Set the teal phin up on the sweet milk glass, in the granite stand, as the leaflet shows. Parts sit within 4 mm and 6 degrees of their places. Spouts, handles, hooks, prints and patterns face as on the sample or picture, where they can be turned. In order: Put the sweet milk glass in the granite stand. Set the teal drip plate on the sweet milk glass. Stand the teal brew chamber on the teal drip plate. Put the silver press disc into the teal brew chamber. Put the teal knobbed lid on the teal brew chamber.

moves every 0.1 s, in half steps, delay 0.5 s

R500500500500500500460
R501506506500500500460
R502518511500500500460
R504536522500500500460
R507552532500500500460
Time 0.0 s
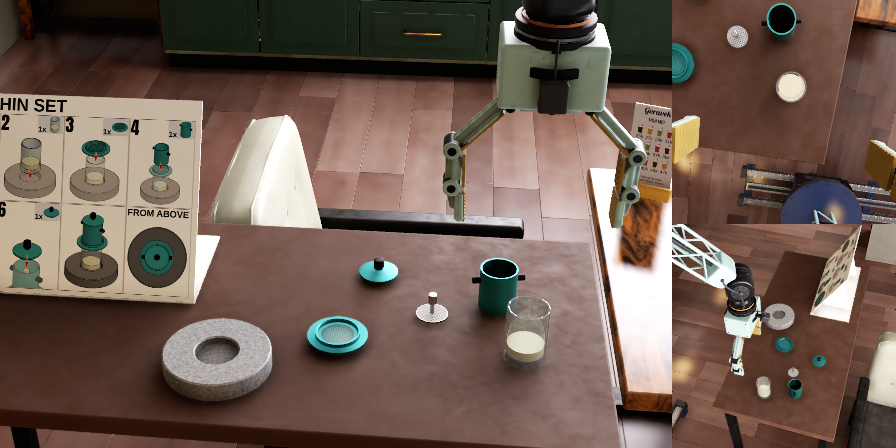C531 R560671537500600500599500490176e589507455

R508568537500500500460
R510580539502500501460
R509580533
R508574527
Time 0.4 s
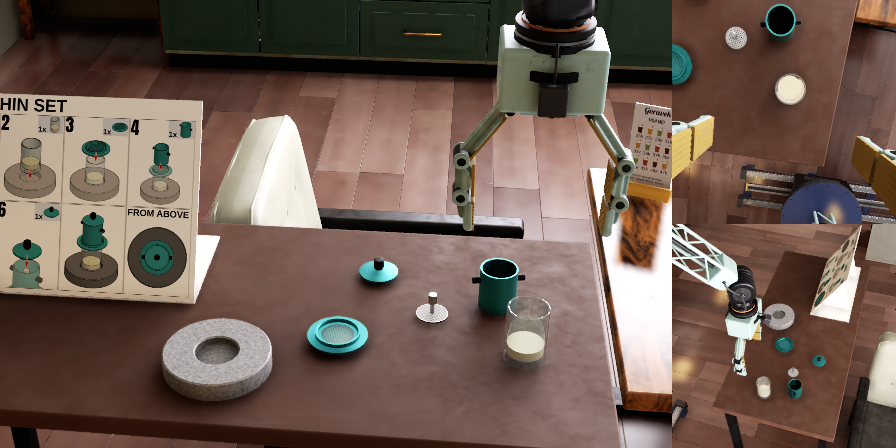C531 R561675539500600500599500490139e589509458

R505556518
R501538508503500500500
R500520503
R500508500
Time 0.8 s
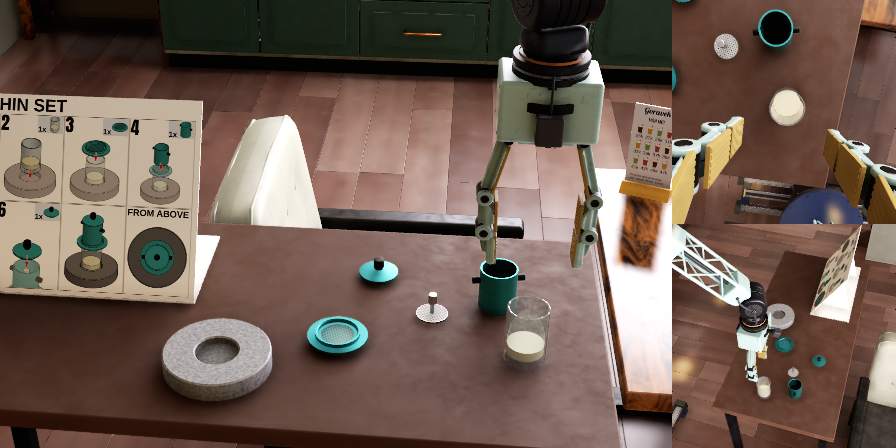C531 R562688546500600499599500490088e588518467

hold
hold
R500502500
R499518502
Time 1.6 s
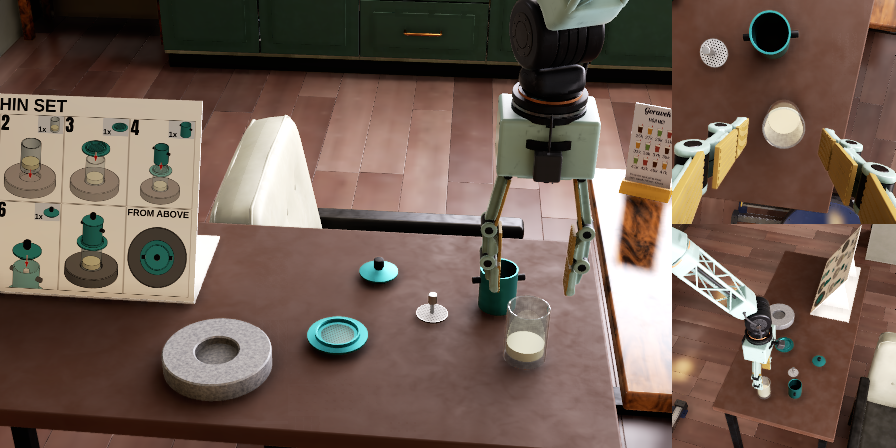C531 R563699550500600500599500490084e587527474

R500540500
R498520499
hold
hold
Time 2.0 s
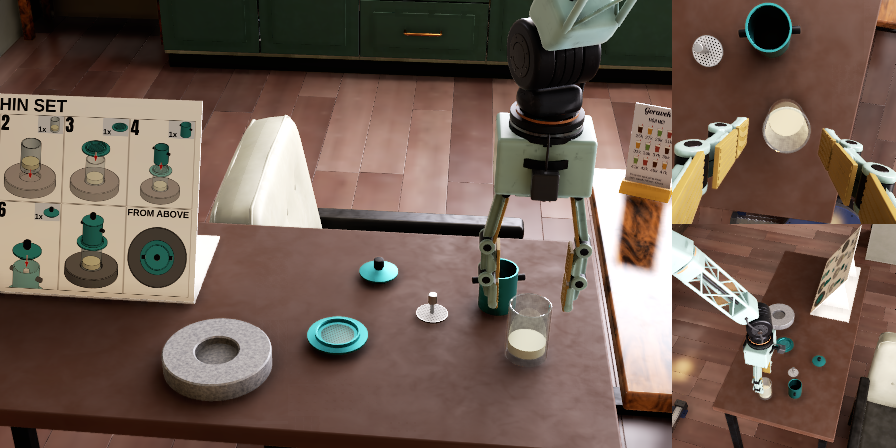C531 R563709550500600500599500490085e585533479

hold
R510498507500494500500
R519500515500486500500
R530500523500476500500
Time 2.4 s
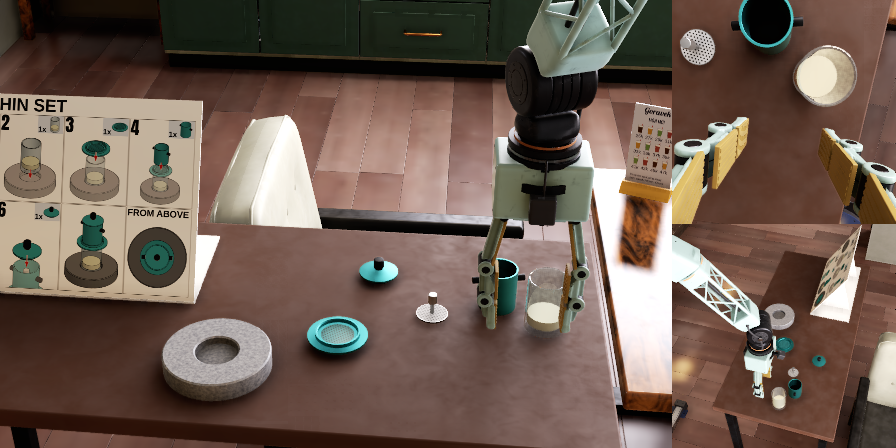C531 R563715550500600500599500490085e585536481

R537502531500468500500
R542500537500462500500
R541500543500460500500
R537500545500462500500
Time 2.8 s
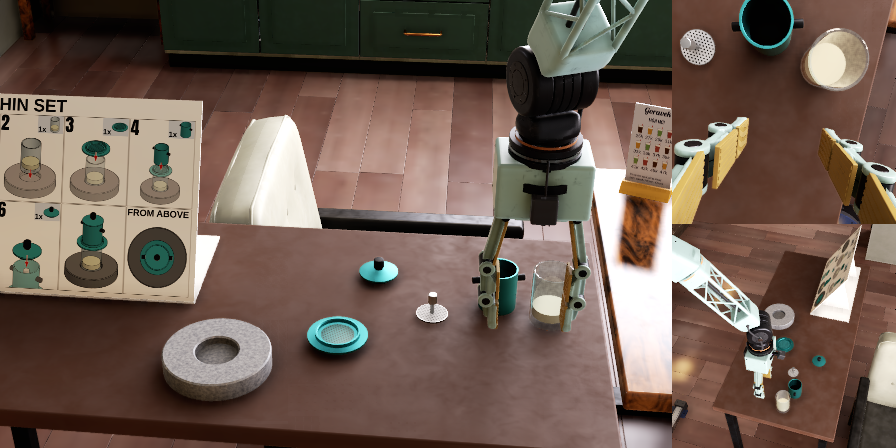C531 R564714550500600500600500493085e585536481

R530500548503462500500
R516500548503462500500
R501498544503464500500
R490500535501472498500
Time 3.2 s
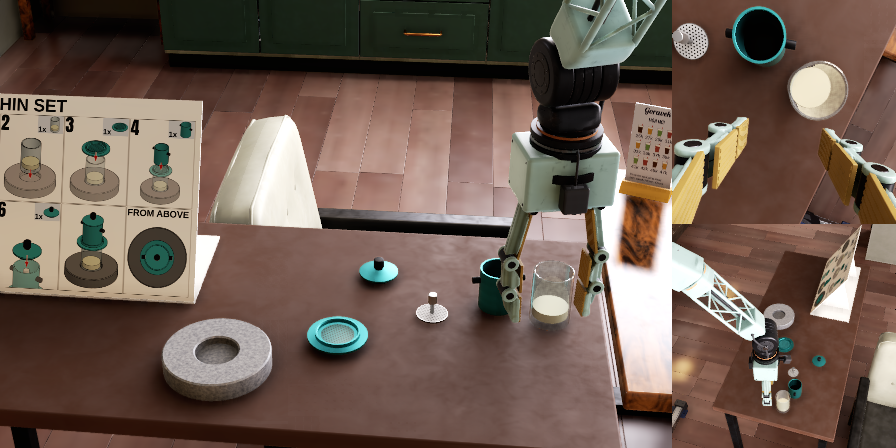C531 R573714558500600499598500521085e592539485

R488502521501480498500
R490500510
hold
R500500500
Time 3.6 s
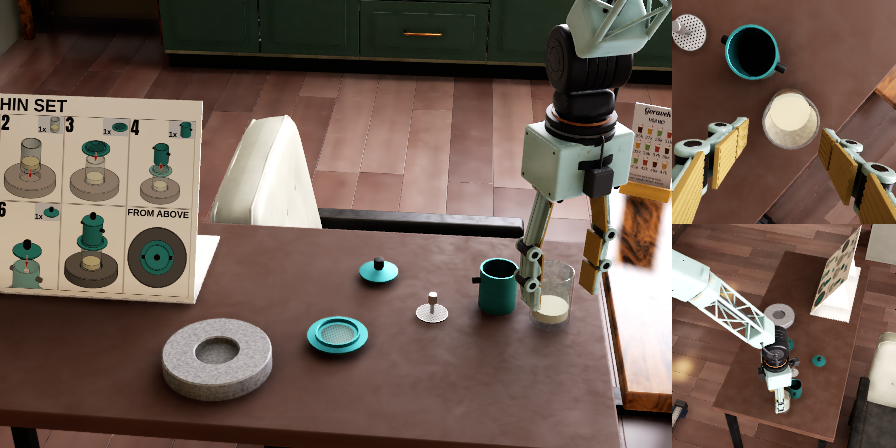C531 R577714567500600500590501544085e595543488

R500500500502500501500
hold
hold
R502502501
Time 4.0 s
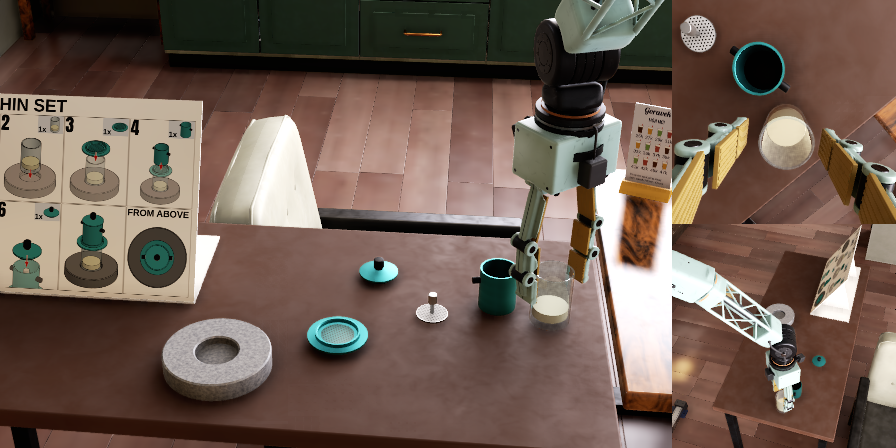C531 R575714571500600499584500555085e593546490

R502504504
hold
hold
hold
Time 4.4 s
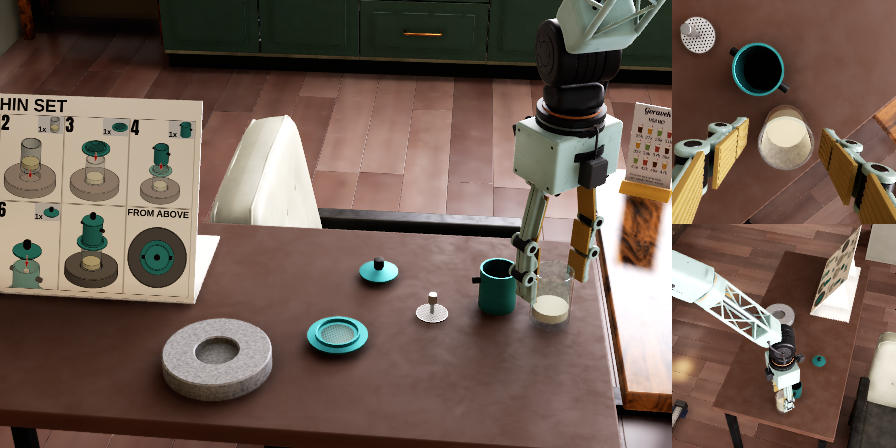C531 R575714571500600500584500555084e593546490

R500500500500500500470
hold
hold
hold
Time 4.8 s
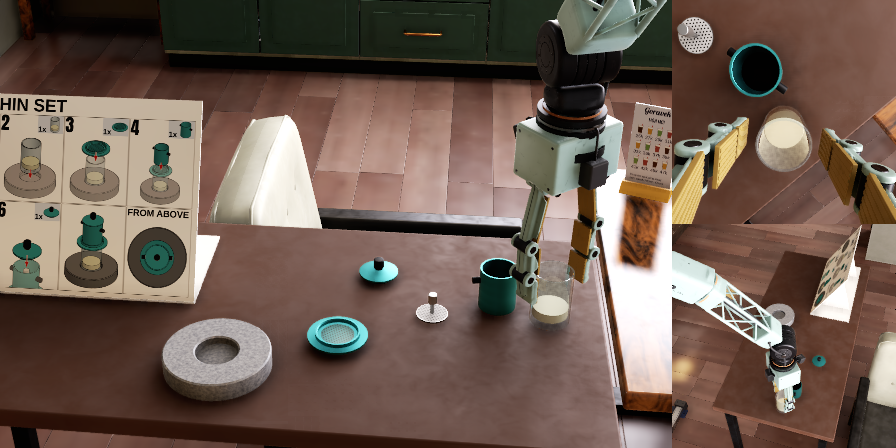C531 R575715571500600500584500555085e594547490

hold
hold
R500496500
R500482500500500500496
R500462500
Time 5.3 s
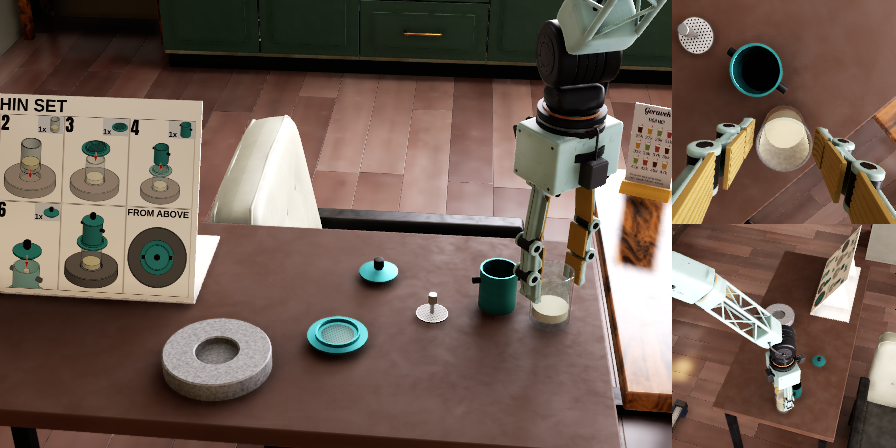C531 R575715571500600500584500555063e594547490

R497434498
R492414497
R483398496498498499500
R475392494
R463392494498498499500
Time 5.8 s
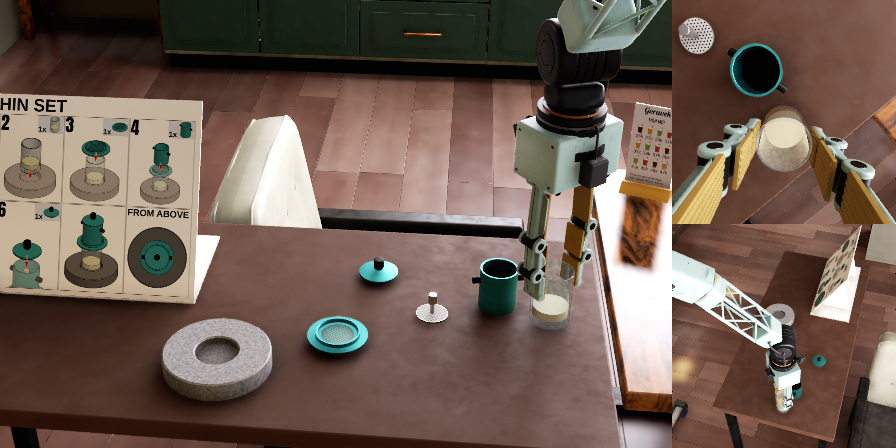C531 R575714572500600500584500555057e594546490

R452396491
R443402487497498500500
R436408487497498500500
R425414484
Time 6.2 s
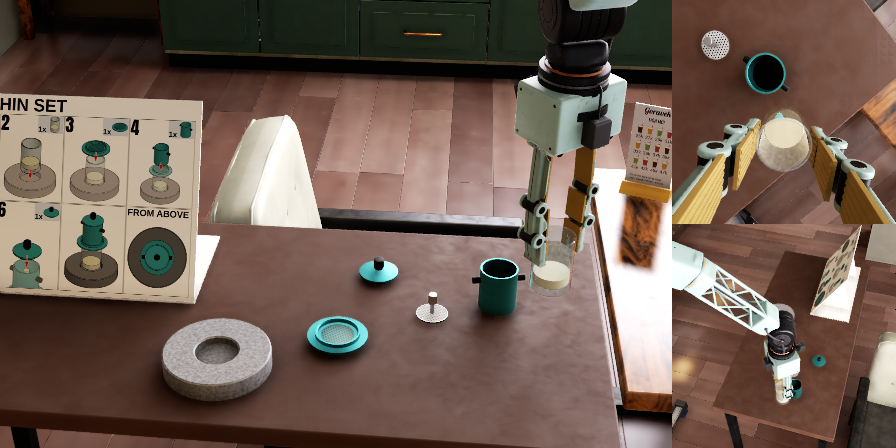C531 R574697571500600501583500555057e594535483

R419422483499498502500
R412432480
R407438479499498502500
R400450479
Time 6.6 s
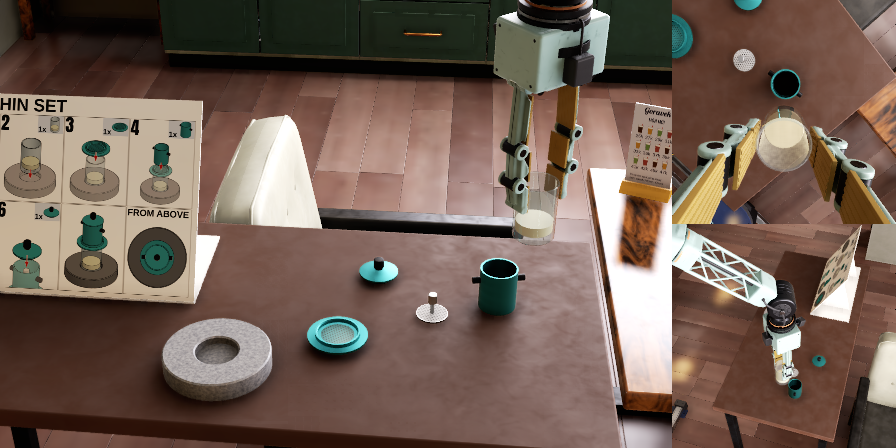C531 R565675569500600501583499556057e591525474

R397458479497496500500
R393468479
R391478477
R391488475500498503500
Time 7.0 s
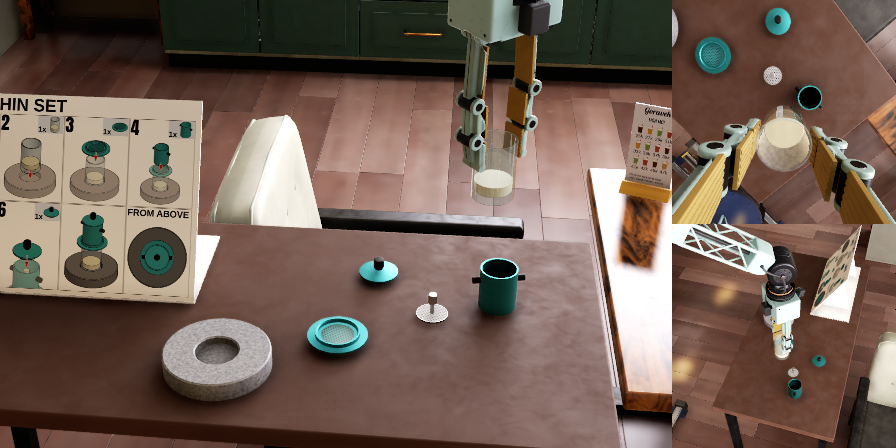C531 R548658566500600501582500557057e584519466

R388496475
R388506475500498503500
R390518476
R394532477500498503500
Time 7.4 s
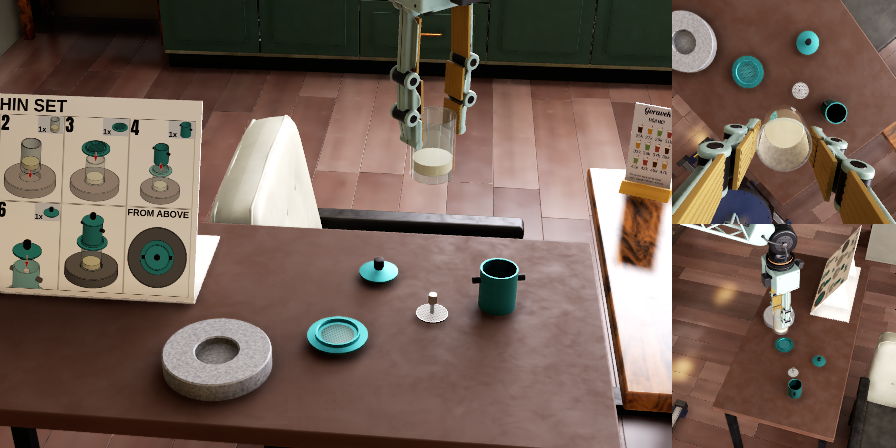C531 R524648561501600500581500558057e570521462

R397540476500498503500
R400552479
R406562481500498503500
R415572482
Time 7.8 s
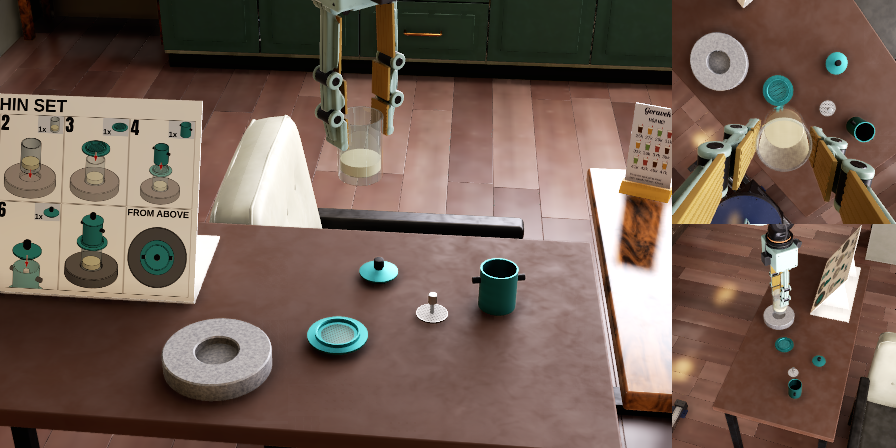C531 R503647556501600500581499559057e560525460

R425582484502498504500
R436592487502498504500
R444600490
R457606492500498503500
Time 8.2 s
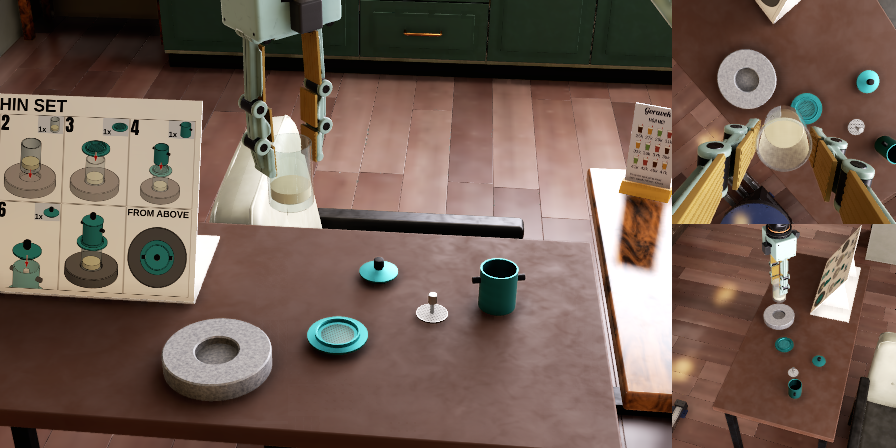C531 R482655552501600499580499560057e547535461

R467608494
R481602496502498504500
R488592499
R496568499503498502500
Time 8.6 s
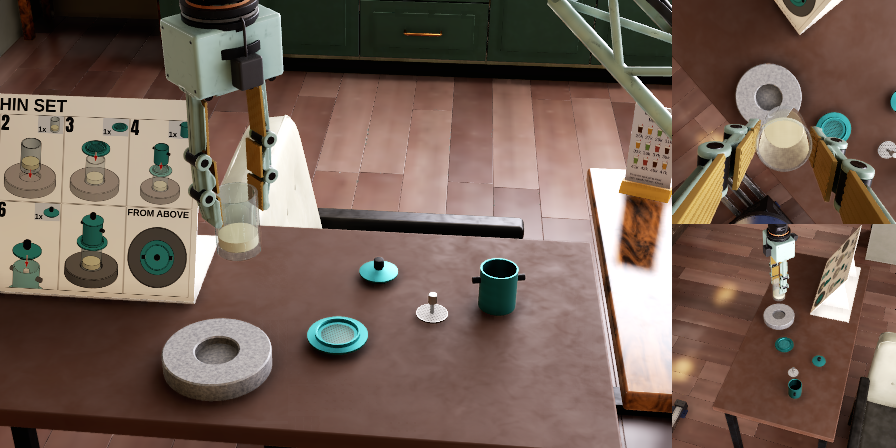C531 R465671548501600500579499561057e535548462

R500546500502498501500
R501520498
hold
hold
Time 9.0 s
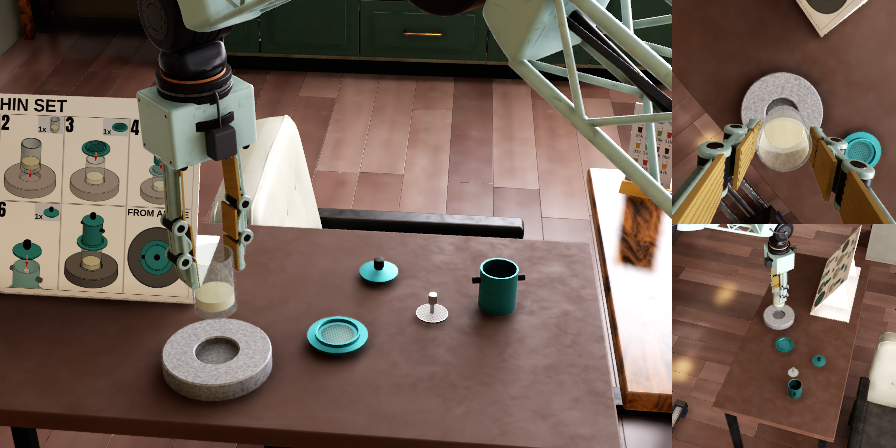C531 R458693547501600499578500562057e528562465

hold
R503512500
R504522498
R502526497
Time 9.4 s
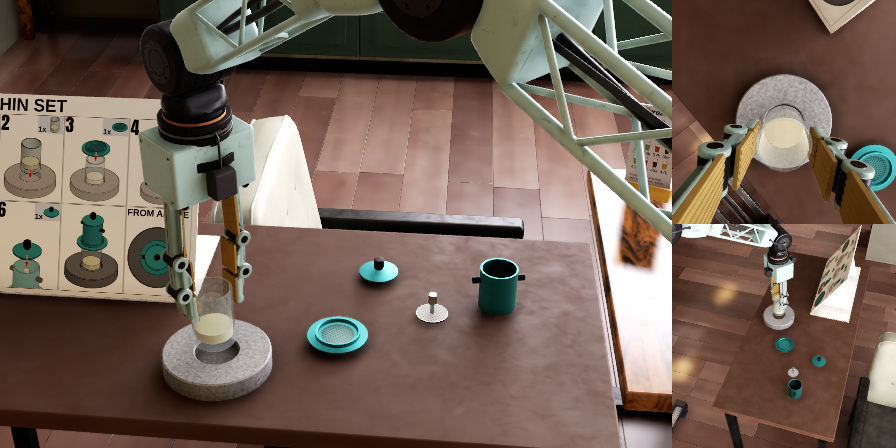C531 R457704547500600500578500563057e526567467

R501520498
R500518500
R500516500
R500510500
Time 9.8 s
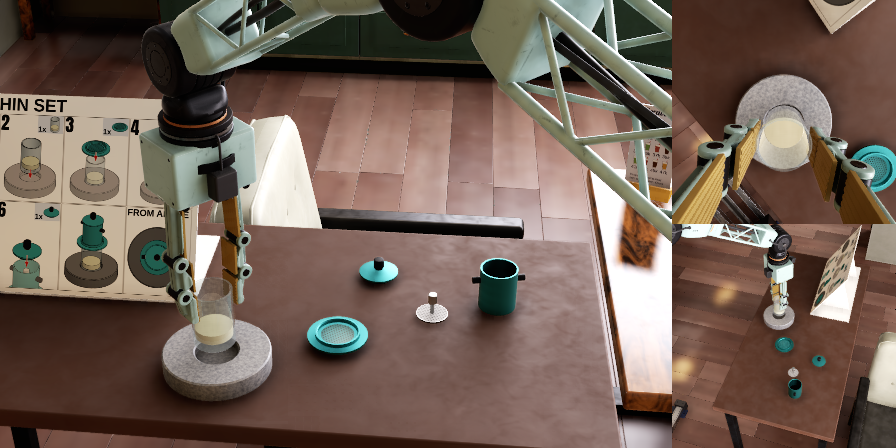C531 R457705546500600500578500563057e526567467

hold
hold
R500502500500500500515
hold
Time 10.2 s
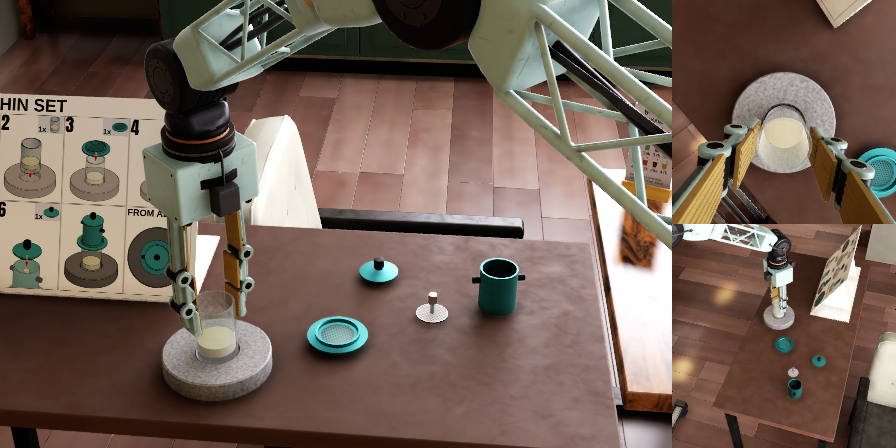C531 R457710546500600500578500563057e525569467

hold
hold
hold
hold
hold
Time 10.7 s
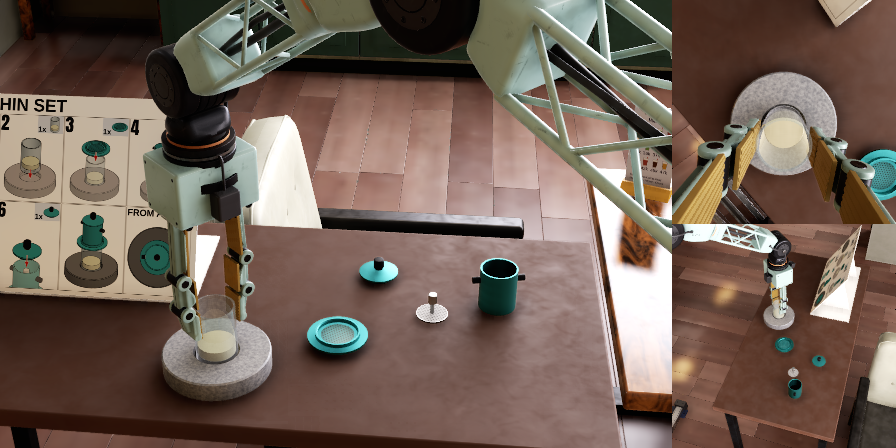C531 R457711546500600500578500563057e525570468

hold
R500484500
R500464500500500500536
R502442501
R508434503
R530442509
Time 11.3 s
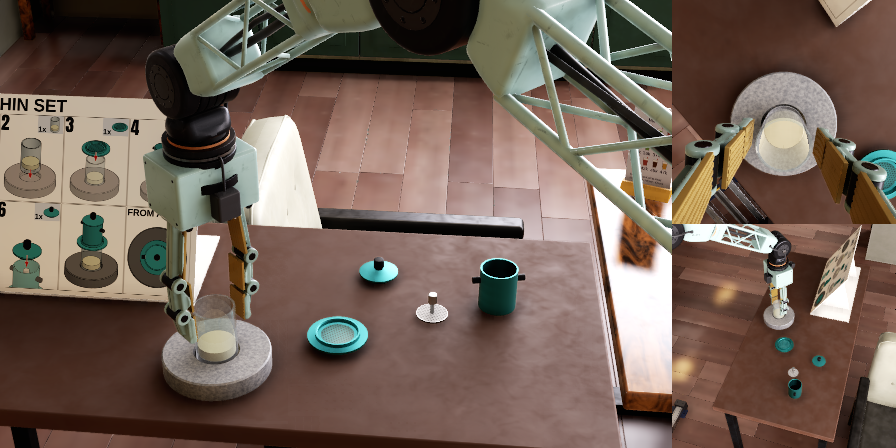C531 R457711546500600500578500563072e525570468

R553456518498498499500
R576484527
R592506533498498499500
R599526533500498500500
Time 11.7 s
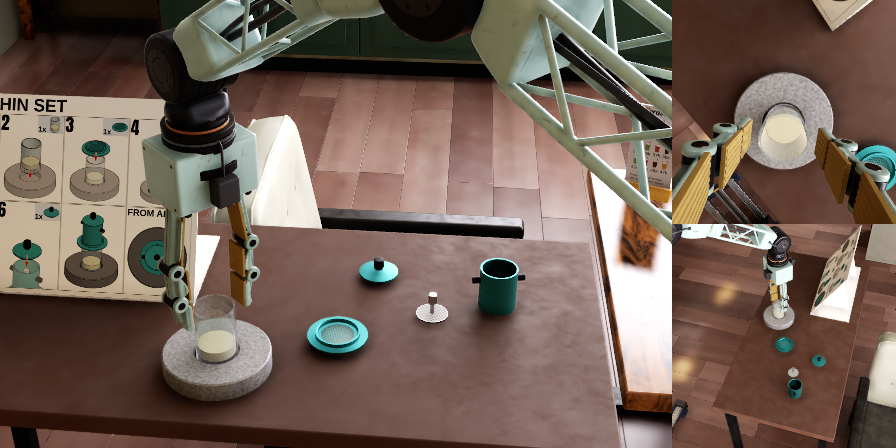C531 R457704546500600501578500563082e526566466

R596538533500496500500
R590552532
R580562529498498499500
R566570522500498497500
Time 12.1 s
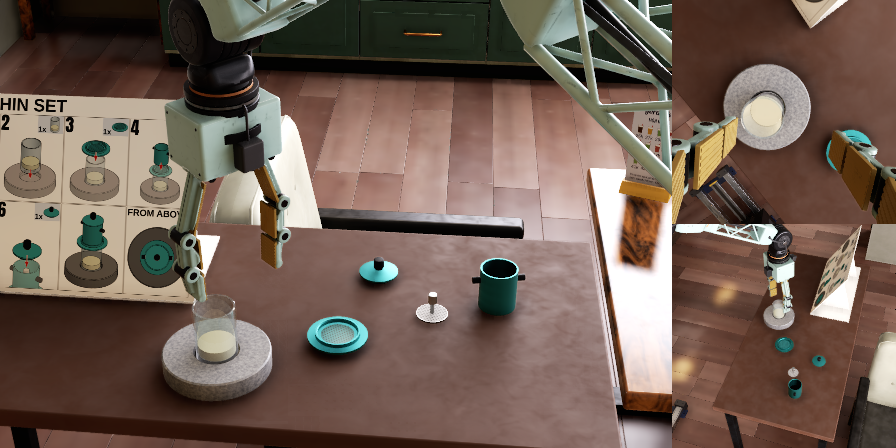C531 R467695550500600501577500564108e533557467

R547566516501496498500
R528554510
R512538504
R502518501
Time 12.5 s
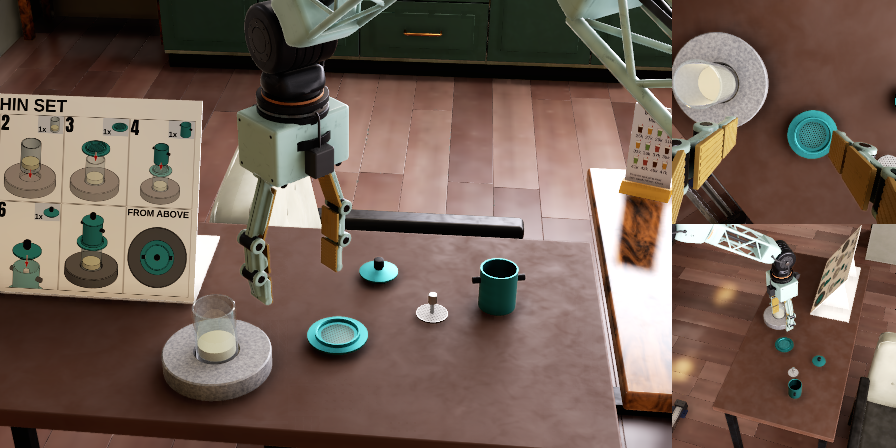C531 R490705557499600500575501566108e546556475

hold
R500500500
hold
hold
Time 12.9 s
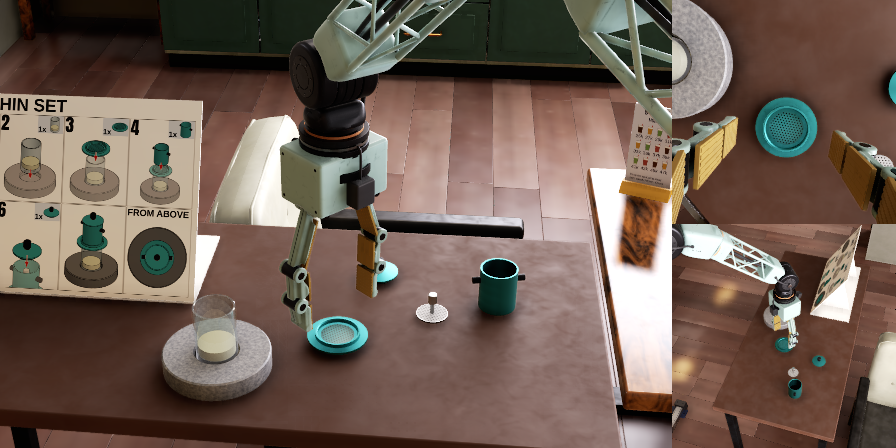C531 R498716560499600499574501567108e548561479

hold
R500510500
R500522500
R500534500
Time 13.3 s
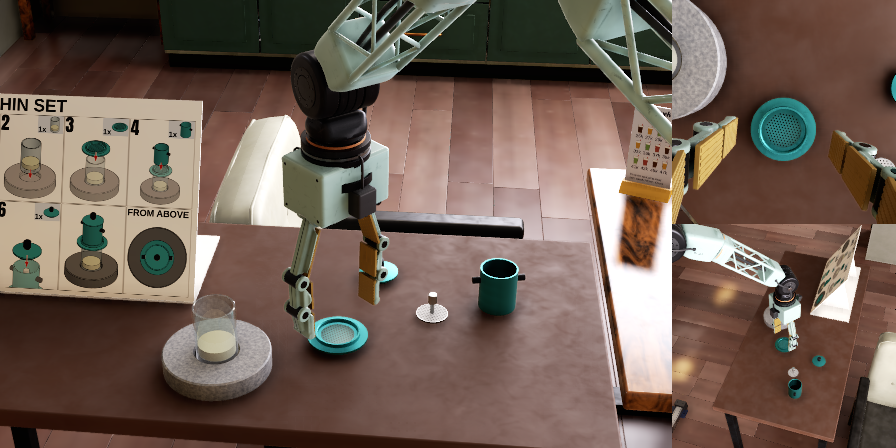C531 R499719560500600500574500567108e547562480

R498536499
R498530499
R500522500
R500510500
